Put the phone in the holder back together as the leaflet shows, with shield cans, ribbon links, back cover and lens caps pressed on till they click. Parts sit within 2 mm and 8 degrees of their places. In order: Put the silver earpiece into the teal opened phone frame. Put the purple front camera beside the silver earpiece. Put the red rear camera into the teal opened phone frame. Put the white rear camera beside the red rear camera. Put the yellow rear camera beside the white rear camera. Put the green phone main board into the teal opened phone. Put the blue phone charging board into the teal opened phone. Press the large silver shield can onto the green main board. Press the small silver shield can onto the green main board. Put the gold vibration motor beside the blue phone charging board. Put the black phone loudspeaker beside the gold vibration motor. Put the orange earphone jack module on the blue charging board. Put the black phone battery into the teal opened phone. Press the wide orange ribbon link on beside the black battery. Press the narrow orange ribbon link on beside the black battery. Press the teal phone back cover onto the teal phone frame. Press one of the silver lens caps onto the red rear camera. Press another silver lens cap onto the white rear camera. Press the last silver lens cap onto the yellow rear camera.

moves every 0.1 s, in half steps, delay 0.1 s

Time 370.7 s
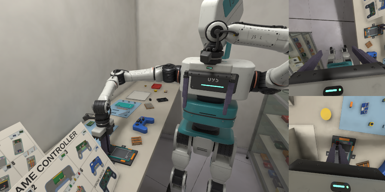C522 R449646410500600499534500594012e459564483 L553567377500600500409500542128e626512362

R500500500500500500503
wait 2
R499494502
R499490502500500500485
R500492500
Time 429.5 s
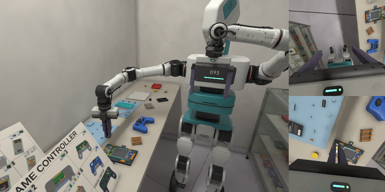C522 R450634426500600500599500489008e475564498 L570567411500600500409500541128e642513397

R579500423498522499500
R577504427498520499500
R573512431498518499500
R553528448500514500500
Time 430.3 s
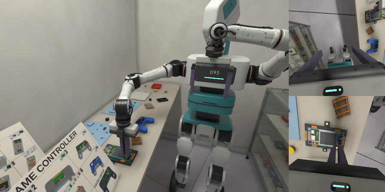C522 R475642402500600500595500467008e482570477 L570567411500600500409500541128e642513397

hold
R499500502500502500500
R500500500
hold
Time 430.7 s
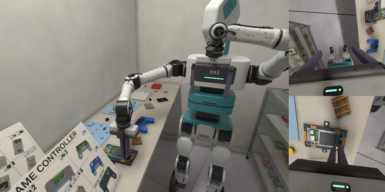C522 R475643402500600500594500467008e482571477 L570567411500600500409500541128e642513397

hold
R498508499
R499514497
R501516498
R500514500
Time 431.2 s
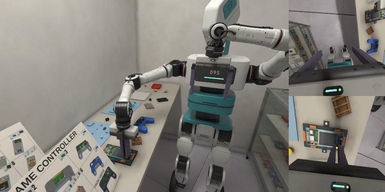C522 R474645402500600500594500467008e482571476 L570567411500600500409500541128e642513397

R499510502
hold
R500500500
hold
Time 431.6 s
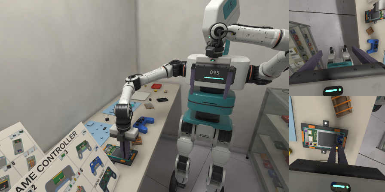C522 R475647402500600500594500467008e482572476 L570567411500600500409500541128e642513397

hold
R500500500500498500504
hold
R500498500
R498492499
R498492499500502500488
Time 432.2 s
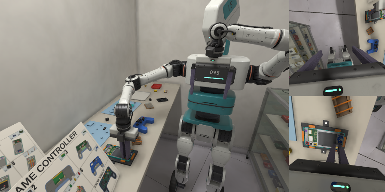C522 R475647402500600500595500468012e482572476 L570567411500600500409500541128e642513397

R500496500
hold
hold
hold
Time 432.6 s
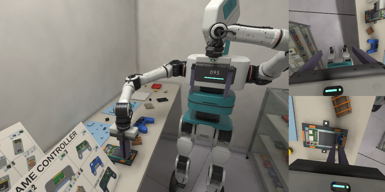C522 R474646402500600500594500467001e482572476 L570567411500600500409500541128e642513397

hold
R500502500
R500506500
R500510500
R500510500
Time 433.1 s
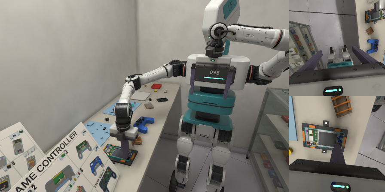C522 R474646402500600500594500467000e482572476 L570567411500600500409500541128e642513397

R500506500
hold
hold
R500490500
R499474502500498500500
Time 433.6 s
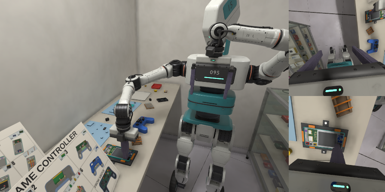C522 R474647402500600500594500467000e483572476 L570567411500600500409500541128e642513397

R492450512500490500500
R483436529500480500538
R468450555500462500500
R452472579500444500500
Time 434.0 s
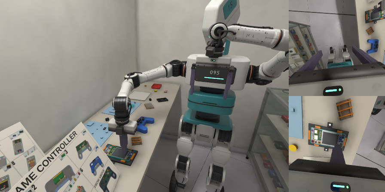C522 R472637405500600500597500474000e480568480 L570567411500600500409500541128e642513397

R445490591501436498500
R444498595501434498500
R444500595500434500500
R444500593502432501500
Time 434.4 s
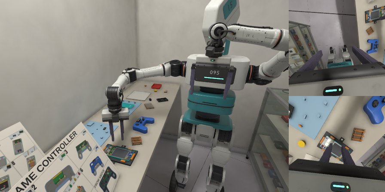C522 R461634424500600500598500521038e475565498 L570567411500600500409500541128e643513397

R444502593502432501500
R442500594501434498500
R442500594501434498500
R444502593502434501500
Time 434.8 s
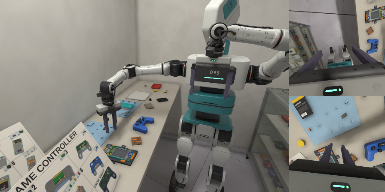C522 R448634445500600500575500567038e475563516 L570567411500600500409500541128e643513397

R445504591502434501500
R448508586500438500500
R461524565500452500500
R474536543502468501500
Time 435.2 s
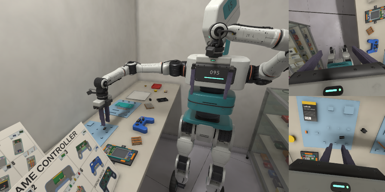C522 R436635465500600499534500594038e477560528 L570567411500600500409500541128e643513397

R487534522502484501500
R494524508
R499512502
R500504500500500500500
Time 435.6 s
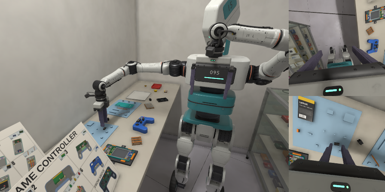C522 R432642472500600500519500598038e477560530 L570567411500600500409500541128e643513397

R500500500
hold
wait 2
R500508500500498500500
R500518500
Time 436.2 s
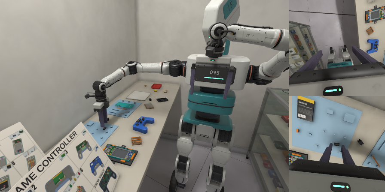C522 R432642472500600500519500598038e477560530 L570567411500600500409500541128e642513397

R500526500500498500500
R499530497500496500500
R501524498
R500516500
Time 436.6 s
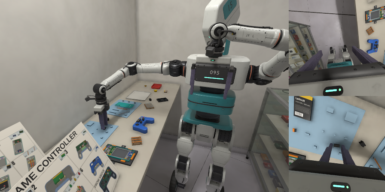C522 R432647471500600500517500599038e477561528 L570567411500600500409500541128e642513397

R499508502
R500502500
hold
R500500500500500500485
hold
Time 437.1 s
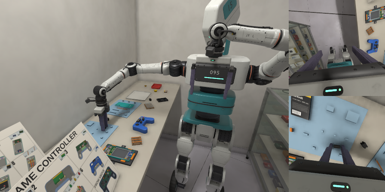C522 R432650471500600500517500599038e477562528 L570567411500600500409500541128e642513397

hold
hold
hold
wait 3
R500488500
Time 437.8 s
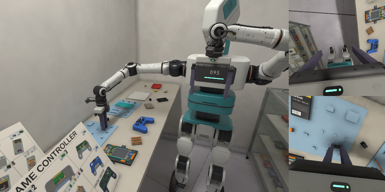C522 R432650471500600500517500599025e477562528 L570567411500600500409500541128e642513397

R501472498
R503450495
R510434485500502500500
R526442462500504500500
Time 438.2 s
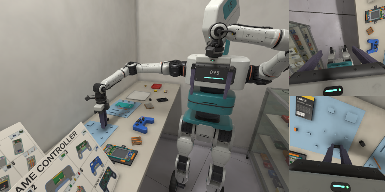C522 R432643471500600500517500599025e477561529 L570567411500600500409500541128e642513397

R541460436500504500500
R551480420500504500500e488502461
R556494416500506500500
R556500414501506498500
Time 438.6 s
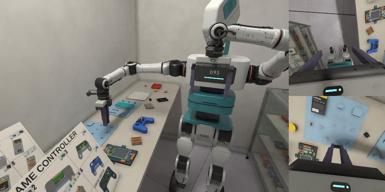C522 R440634458500600500520500598025e476560524 L570567411500600500409500541128e642512397

R556502414501506498500
R556500412500506500500
R556500412498506499500
R556500414498506499500
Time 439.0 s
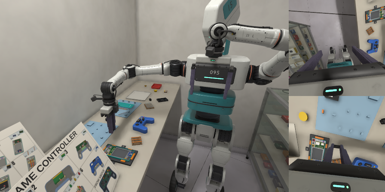C522 R453634439500600501524499597025e474563511 L570567411500600500409500541128e642512397

R556500414500506500500
R556500412500506500500
R555502413499504502500e515504420
R553506417497504501500e518498424
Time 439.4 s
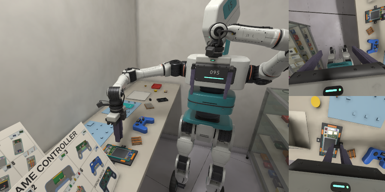C522 R466634419500600501529499596025e476566493 L570567411500600500409500541128e642512397

R549512424498506499500e522506428
R537526445
R523538467
R511534483
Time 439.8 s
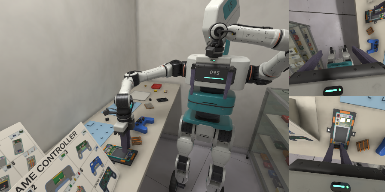C522 R476637403500600501532499595025e481567478 L570567411500600500409500541128e642513397

R503522495
R500510500
hold
hold
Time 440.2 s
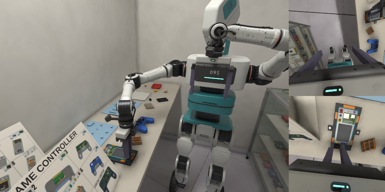C522 R478642401500600500532500595025e482569476 L570567411500600500409500541128e642513397

hold
R499508502500502500500
R499518502
R500520500
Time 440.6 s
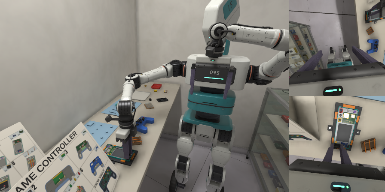C522 R478644401500600500533500594025e482570476 L570567411500600500409500541128e642513397

R500516500
R500508500
hold
hold
